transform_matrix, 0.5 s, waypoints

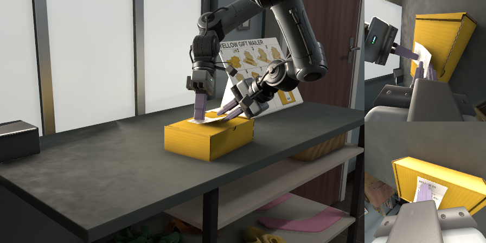R 269 138 85, -28 33 -90, 53 -73 -43, 0. L 192 112 97, 76 21 -62, -59 -17 -79, 12. Base. Camera -664 906 384, 77 -58 -25, -60 -80 1
right matrix: 0.802 0.530 -0.275 0.269 0.596 -0.734 0.326 0.138 -0.029 -0.425 -0.905 0.085; gripper: 0.000
left matrix: 0.267 -0.592 0.760 0.192 -0.964 -0.167 0.208 0.112 0.004 -0.788 -0.615 0.097; gripper: 0.012
base: 0.000 0.000 0.000

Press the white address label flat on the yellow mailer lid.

right matrix: 0.811 0.520 -0.269 0.256 0.584 -0.744 0.325 0.134 -0.031 -0.421 -0.907 0.095
left matrix: 0.272 -0.591 0.759 0.142 -0.962 -0.167 0.215 0.149 -0.001 -0.789 -0.614 0.140; gripper: 0.052
